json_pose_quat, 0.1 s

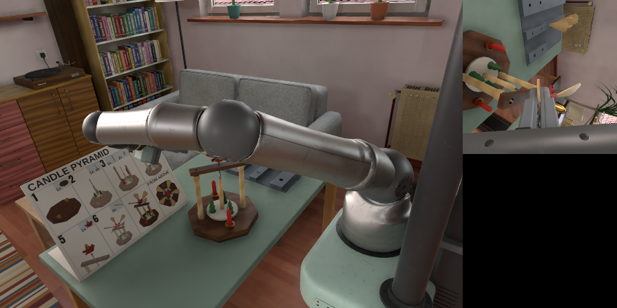R 515 135 244, -26 -80 -53, 3 -56 83, 2. Base. Camera -90 644 642, 57 -67 -48, -78 -62 -7
{"arm": {"position": [0.515, 0.135, 0.244], "rotation": [0.467, 0.874, -0.049, -0.125], "gripper": 0.002}, "base": [0.000, 0.000, 0.000]}

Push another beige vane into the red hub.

{"arm": {"position": [0.513, 0.133, 0.243], "rotation": [0.465, 0.875, -0.050, -0.124], "gripper": 0.000}}
